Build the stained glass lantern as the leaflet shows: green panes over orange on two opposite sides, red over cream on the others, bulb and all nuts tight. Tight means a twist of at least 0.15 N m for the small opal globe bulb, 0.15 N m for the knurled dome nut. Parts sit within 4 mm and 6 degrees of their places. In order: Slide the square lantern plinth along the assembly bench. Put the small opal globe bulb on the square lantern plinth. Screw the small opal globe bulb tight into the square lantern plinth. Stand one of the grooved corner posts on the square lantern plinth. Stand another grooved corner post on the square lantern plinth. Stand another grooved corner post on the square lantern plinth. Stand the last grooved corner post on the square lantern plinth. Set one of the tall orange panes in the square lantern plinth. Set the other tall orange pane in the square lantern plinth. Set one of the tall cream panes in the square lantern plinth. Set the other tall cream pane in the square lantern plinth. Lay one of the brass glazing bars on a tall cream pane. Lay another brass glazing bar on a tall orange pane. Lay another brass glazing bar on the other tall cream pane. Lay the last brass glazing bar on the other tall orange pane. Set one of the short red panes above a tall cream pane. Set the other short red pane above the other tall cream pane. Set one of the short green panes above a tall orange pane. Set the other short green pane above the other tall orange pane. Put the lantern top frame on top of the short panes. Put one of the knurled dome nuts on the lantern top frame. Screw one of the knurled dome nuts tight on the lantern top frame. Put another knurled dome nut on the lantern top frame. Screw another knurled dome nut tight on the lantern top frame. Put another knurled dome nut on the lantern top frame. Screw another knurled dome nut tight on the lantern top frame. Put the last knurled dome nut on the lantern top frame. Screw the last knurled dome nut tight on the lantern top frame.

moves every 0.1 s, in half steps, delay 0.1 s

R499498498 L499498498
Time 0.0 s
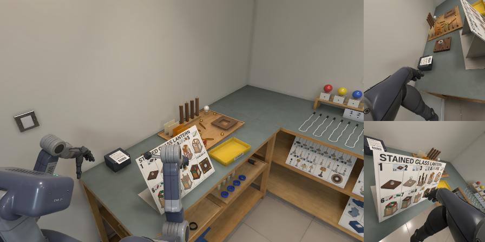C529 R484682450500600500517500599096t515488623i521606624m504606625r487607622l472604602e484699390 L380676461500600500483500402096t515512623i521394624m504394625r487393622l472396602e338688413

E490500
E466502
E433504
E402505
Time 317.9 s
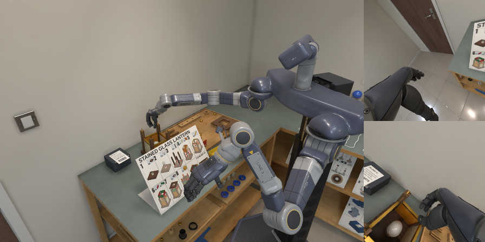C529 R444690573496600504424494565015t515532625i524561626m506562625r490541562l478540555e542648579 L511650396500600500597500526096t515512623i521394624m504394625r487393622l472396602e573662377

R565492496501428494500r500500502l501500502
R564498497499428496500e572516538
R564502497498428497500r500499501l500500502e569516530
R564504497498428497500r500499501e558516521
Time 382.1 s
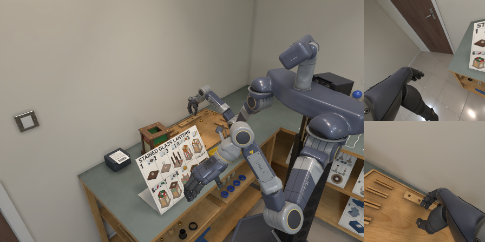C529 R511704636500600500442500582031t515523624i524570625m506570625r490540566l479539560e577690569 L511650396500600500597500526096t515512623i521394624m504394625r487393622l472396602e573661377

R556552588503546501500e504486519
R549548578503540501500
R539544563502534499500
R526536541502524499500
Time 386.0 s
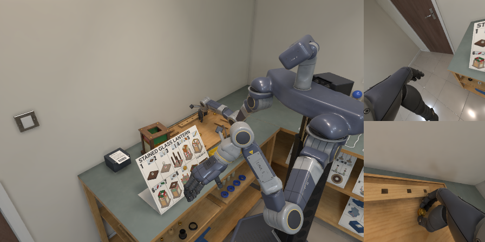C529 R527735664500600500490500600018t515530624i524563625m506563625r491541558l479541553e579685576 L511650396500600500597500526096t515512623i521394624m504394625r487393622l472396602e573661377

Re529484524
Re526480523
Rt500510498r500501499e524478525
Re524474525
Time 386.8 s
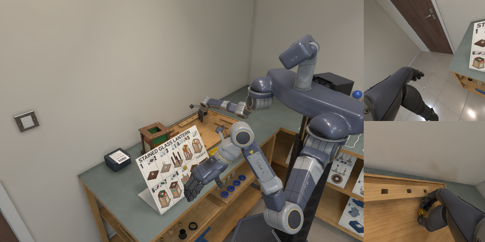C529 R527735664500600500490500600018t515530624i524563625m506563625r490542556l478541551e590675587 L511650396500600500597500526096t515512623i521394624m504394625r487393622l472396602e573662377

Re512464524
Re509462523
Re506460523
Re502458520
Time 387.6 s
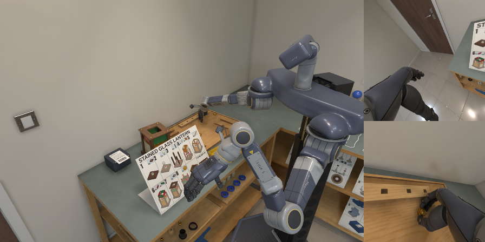C529 R528735664500600499490501600018t515530624i524563625m506563625r490542556l478541551e593657597 L511650396500600500597500526096t515512623i521394624m504394625r487393622l472396602e573661377

Re485458513
Re487468509
hold
Rt499510497i499494499r500501499
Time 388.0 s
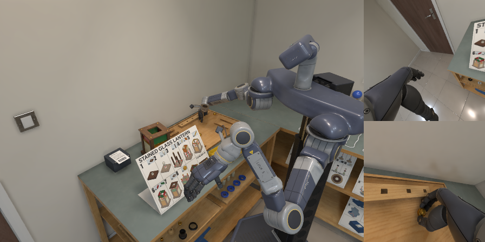C529 R528735665500600499490501600018t515530624i524563625m506563625r490542556l478541551e591649599 L511650396500600500597500526096t515512623i521394624m504394625r487393622l472396602e573662377

hold
hold
hold
hold
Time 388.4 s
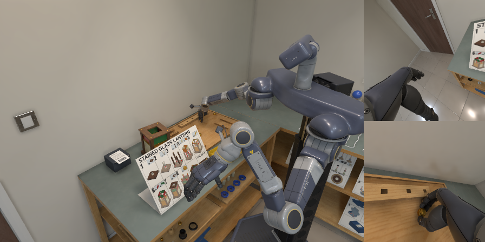C529 R528735665500600499490501600018t514530624i524563625m506563625r490543556l478542551e590648600 L511650396500600500597500526096t515512623i521394624m504394625r487393622l472396602e573661377

hold
R499482498500498500500
R494462495500494500500
R476444483500480500500
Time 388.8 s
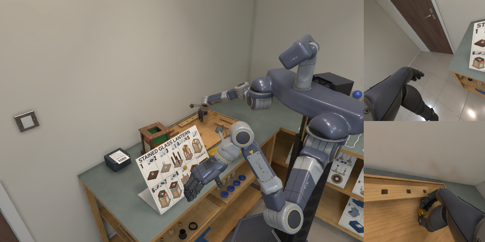C529 R527732664500600499489501599018t514530624i524563625m506563625r490543556l478542551e591648600 L511650396500600500597500526096t515512623i521394624m504394625r487393622l472396602e573662377

R459438465500464500500e515462507
R439436447501446502500e515460507
R426438435501434502500
R421442428500430500500
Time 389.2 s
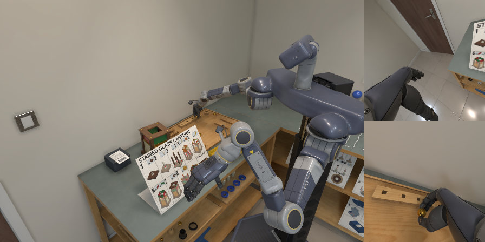C529 R516720655500600500458500591018t514530624i524563625m506563625r490543556l478542551e595640601 L511650396500600500597500526096t515512623i521394624m504394625r487393622l472396602e573662377

R422444425500428500500
R426450422498426501500
R433452420498426501500e487504499
R436454418498428501500e477510499
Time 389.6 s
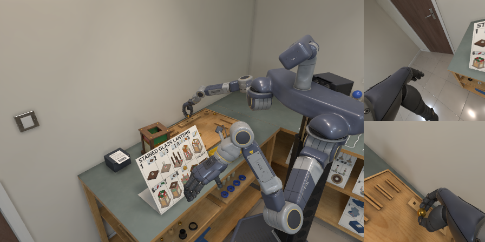C529 R500708639500600500417501555018t514530624i524563625m506563625r490543556l478542551e595637601 L511650396500600500597500526096t515512623i521394624m504394625r487393622l472396602e573662377

R439456416499428503500e466516500
R444460412498426501500t502511497e457516498
R447460410500426500500e451512495
R452460409500428500500e444510493
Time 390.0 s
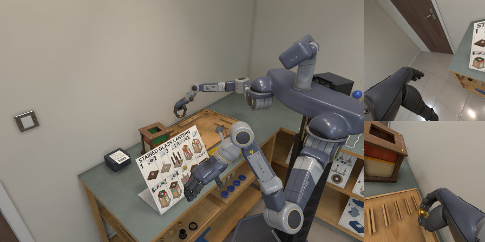C529 R488700622500600500401500510018t514530624i524563625m506563625r490543556l478542551e588639601 L511650396500600500597500526096t515512623i521394624m504394625r487393622l472396602e573662377

R455462410498428501500e434504490
R461464408498426501500e429498486
R464462406500426500500
R467464406500428500500
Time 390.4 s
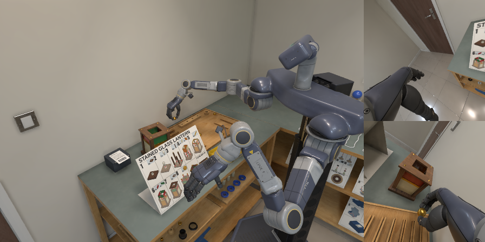C529 R477691599500600499414500449018t515530624i524563625m506563625r490543556l478542551e575640599 L511650396500600500597500526096t515512623i521394624m504394625r487393622l472396602e573662377

R471466406500428500500
R476468405500428500500e417482460
R480470404500428500500e417476453
R484472407500430500500e416476446
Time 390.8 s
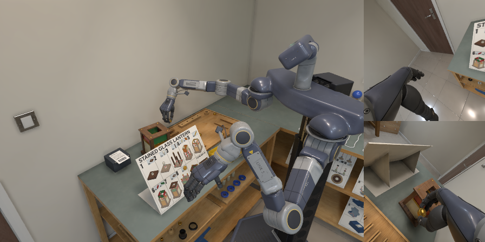C529 R471685581500600500448500415018t515530624i524563625m506563625r490543556l478542551e557637592 L511650396500600500597500526096t515512623i521394624m504394625r487393622l472396602e573662377

R490474412500434500500
R495484430500448500500m500496499
R497494451500464500500
R502498474500480500500
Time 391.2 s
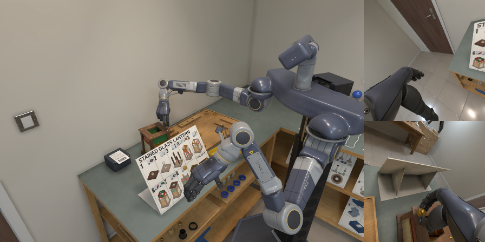C529 R468680561500600500496500400018t515530624i524563625m506563625r490543556l478542551e542633581 L511650396500600500597500526096t515512623i521394624m504394625r487393622l472396602e573661377

hold
hold
hold
hold
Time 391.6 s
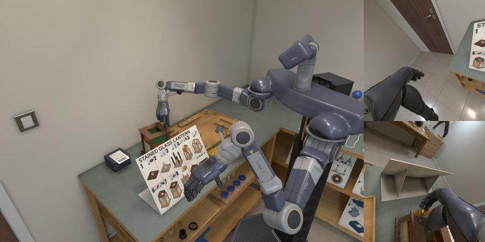C529 R468680560500600500502500400018t515530624i524563626m506563625r490543556l478542551e539633578 L511650396500600500597500526096t515512623i521394624m504394625r487393622l472396602e573661377

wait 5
R503498498
hold
hold
R503500498
R504506499
R504508499
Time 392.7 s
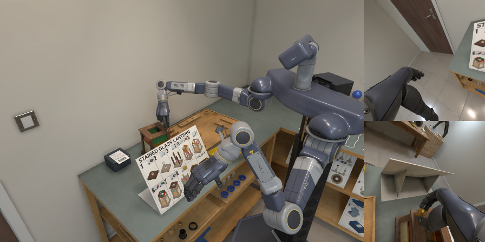C529 R468681559500600500502500400018t515530624i524563626m506563625r490543556l478542551e539633578 L511650396500600500597500526096t515512623i521394624m504394625r487393622l472396602e573661377

R503508498
R503508498
R503508498
R503508498
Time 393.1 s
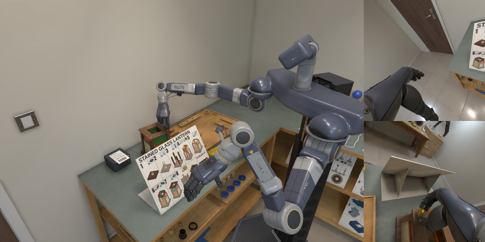C529 R468683559500600500502500400018t515530624i524563626m506563625r490543556l478542551e539635578 L511650396500600500597500526096t515512623i521394624m504394625r487393622l472396602e573661377

R503508498
R504508499
R503508501
R502508499
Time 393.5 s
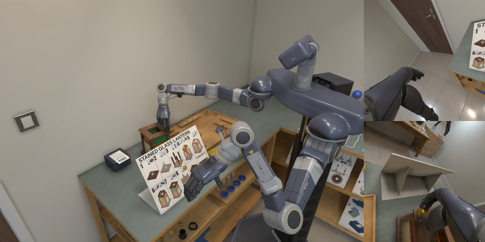C529 R468686559500600500502500400018t515530624i524563626m506563625r490543556l478542551e539636578 L511650396500600500597500526096t515512623i521394624m504394625r487393622l472396602e573661377

R503508498
R503506498
hold
R503498498
hold
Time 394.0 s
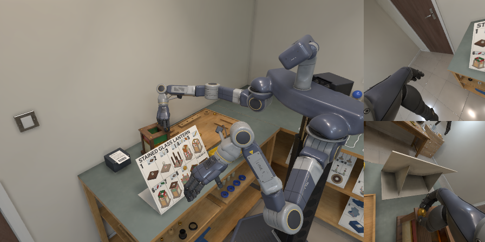C529 R468687559500600500502500400018t515530624i524563625m506563625r490543556l478542551e539637578 L511650396500600500597500526096t515512623i521394624m504394625r487393622l472396602e573661377

hold
hold
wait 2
R504500499500504500500
R504500499501508502500
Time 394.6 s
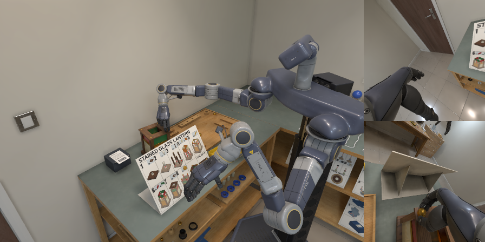C529 R468687559500600500502500400018t515530624i524563626m506563625r490543556l478542551e539637578 L511650396500600500597500526096t515512623i521394624m504394625r487393622l472396602e573661377

R503500498501516502500
R503500498500528500500
R503500501500542500500
R503500501500552500500
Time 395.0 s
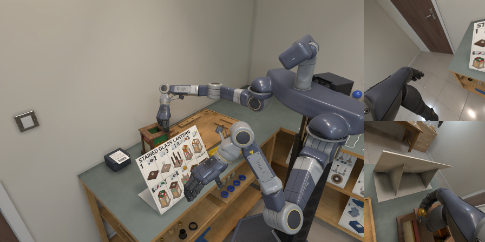C529 R468687559500600500485500401018t514530624i524563625m506563625r490543556l478542551e543638582 L511650396500600500597500526096t515512623i521394624m504394625r487393622l472396602e573661377

R502500499498560501500e556504539
R502500499498566501500
R503500498500568500500
R502500499500568500500
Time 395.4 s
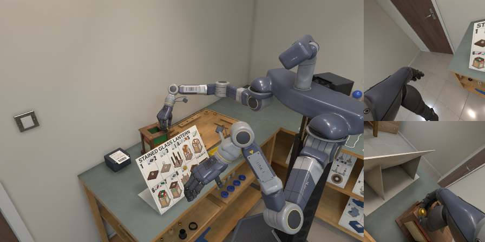C529 R468687559500600500442500419018t514530624i524563625m506563625r490543556l478542551e556640591 L511650396500600500597500526096t515512623i521394624m504394625r487393622l472396602e573661377

R502500499500570500500e542474522
R502500499500572500500
R502498499500572500500
R502498499500570500500
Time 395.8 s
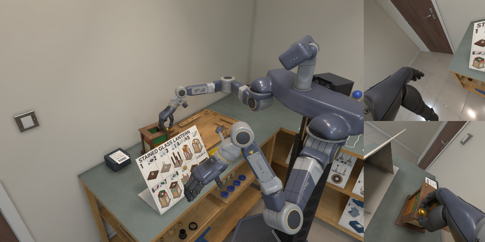C529 R468687559500600500408500460018t514530624i524563625m506563625r490543556l478542551e565635596 L511650396500600500597500526096t515512623i521394624m504394625r487393622l472396602e572662377

R502500499500568500500
R502500499500566500500e480452489
R502498499500564500500t503510498i499494498m500495498
R502498499500562500500
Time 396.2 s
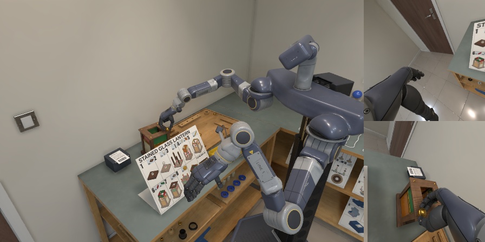C529 R468687559500600500400500503018t514530624i524563625m506563625r490543556l478542551e564624595 L511650396500600500597500526096t515512623i521394624m504394625r487393622l472396602e572661377

R502500499500564500500e457484476
R500500500500568500500
R502500499500574500500
R502500499500582500500e432498455
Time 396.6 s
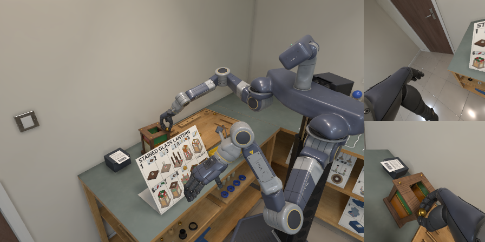C529 R468687559500600500417500556018t514530624i524563625m506563625r490543556l478542551e556620591 L511650396500600500597500526096t515512623i521394624m504394625r487393622l472396602e573662377

R502500499500588500500
R503500501500588500500e427508441
R503500501500580500500
R503500501500566500500
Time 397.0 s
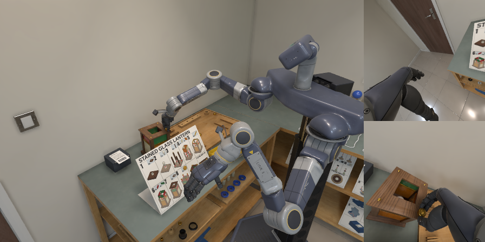C529 R468687560500600500467500595018t514529624i524562625m506563625r490543556l478542551e542620580 L511650396500600500597500526096t515512623i521394624m504394625r487393622l472396602e573661377

R503500501499546498500
R503500501499526498500
R503500501500512500500t503508498i499496499m500497499
Rr499500500
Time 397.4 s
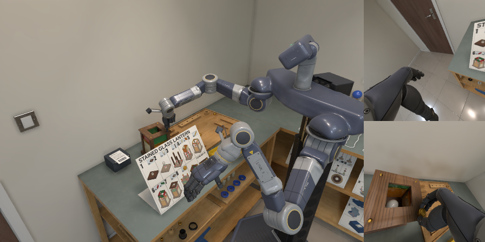C529 R468687560500600500497500600018t514529624i524562625m506563625r490543556l478542551e535623573 L511650396500600500597500526096t515512623i521394624m504394625r487393622l472396602e573661377

hold
Rt502508498
Rt501506498i499497499m500498499
R502500499500496500500t500502500i500499500m500499500
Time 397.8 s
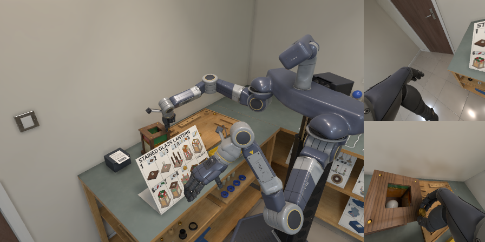C529 R468687560500600500498500600018t515529624i523563625m506563625r489543556l478541551e535623573 L511650396500600500597500526096t515512623i521394624m504394625r487393622l472396602e573661377

R502500499500488500500t500499500i500501500m500501500
R503498501500472500500t500498500i500502500m500502500e516488516
R503498501500452500500t500497500i500503500m500504500
R503498501500428500500t500497500i500504500m500504500e544484542
